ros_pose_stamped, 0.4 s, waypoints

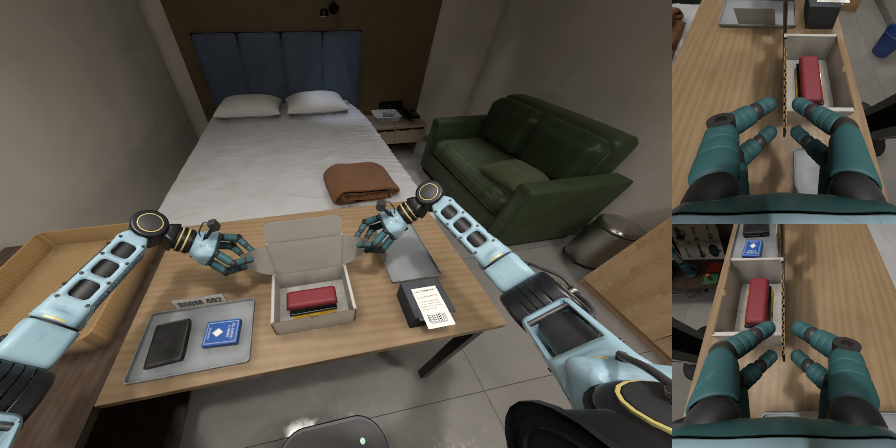R 537 -169 961, -1 76 -64, 100 0 -1, 16, tips 19 -16 131, 19 16 131, -19 15 131, -19 -16 131. L 539 160 961, -2 -77 -64, -100 1 1, 15, tips 19 16 131, 19 -16 131, -19 -16 131, -19 15 131. Base. Camera 135 -15 1458, 70 -13 -71, -18 -98 0
right_pose: {position: {x: 0.5370, y: -0.1690, z: 0.9610}, orientation: {x: -0.644, y: -0.639, z: -0.294, w: 0.302}}
right_gripper: {position: 0.0159}
right_thumb: {thumb_x: 0.0186, thumb_y: -0.0163, thumb_z: 0.1313}
right_index: {index_x: 0.0186, index_y: 0.0158, index_z: 0.1311}
right_middle: {middle_x: -0.0186, middle_y: 0.0154, middle_z: 0.1309}
right_ring: {ring_x: -0.0186, ring_y: -0.0156, ring_z: 0.1309}
left_pose: {position: {x: 0.5391, y: 0.1599, z: 0.9615}, orientation: {x: 0.638, y: -0.644, z: 0.294, w: 0.303}}
left_gripper: {position: 0.0153}
left_thumb: {thumb_x: 0.0186, thumb_y: 0.0156, thumb_z: 0.1309}
left_index: {index_x: 0.0186, index_y: -0.0159, index_z: 0.1309}
left_middle: {middle_x: -0.0186, middle_y: -0.0160, middle_z: 0.1309}
left_ring: {ring_x: -0.0186, ring_y: 0.0154, ring_z: 0.1309}
base: {forward: 0.0000, left: 0.0000, turn_left: 0.000}

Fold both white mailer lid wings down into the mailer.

right_pose: {position: {x: 0.5373, y: -0.1658, z: 0.9583}, orientation: {x: -0.644, y: -0.639, z: -0.295, w: 0.301}}
right_gripper: {position: 0.0090}
right_thumb: {thumb_x: 0.0186, thumb_y: -0.0113, thumb_z: 0.1313}
right_index: {index_x: 0.0186, index_y: 0.0108, index_z: 0.1311}
right_middle: {middle_x: -0.0186, middle_y: 0.0114, middle_z: 0.1309}
right_ring: {ring_x: -0.0186, ring_y: -0.0116, ring_z: 0.1309}
left_pose: {position: {x: 0.5394, y: 0.1571, z: 0.9585}, orientation: {x: 0.638, y: -0.644, z: 0.294, w: 0.303}}
left_gripper: {position: 0.0092}
left_thumb: {thumb_x: 0.0186, thumb_y: 0.0116, thumb_z: 0.1309}
left_index: {index_x: 0.0186, index_y: -0.0109, index_z: 0.1309}
left_middle: {middle_x: -0.0186, middle_y: -0.0110, middle_z: 0.1309}
left_ring: {ring_x: -0.0186, ring_y: 0.0104, ring_z: 0.1309}
base: {forward: -0.0001, left: 0.0001, turn_left: 0.000}
